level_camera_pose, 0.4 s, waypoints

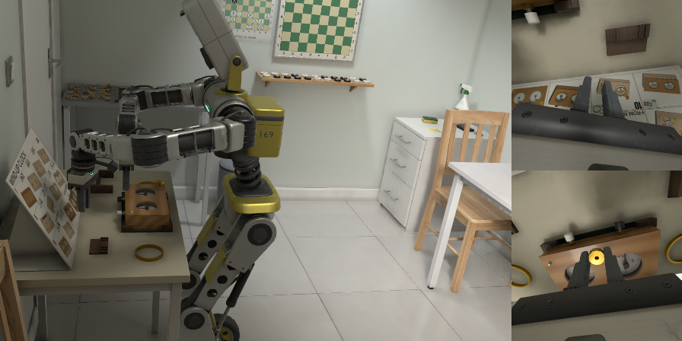R -347 748 1649, 0 100 0, -21 0 98, 23. L -434 752 1475, 0 100 0, -13 0 -99, 19. Base. Camera 854, 4 37 93, 99 -11 0
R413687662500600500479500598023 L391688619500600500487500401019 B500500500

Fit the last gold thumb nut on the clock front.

R421686642500600500479500598000
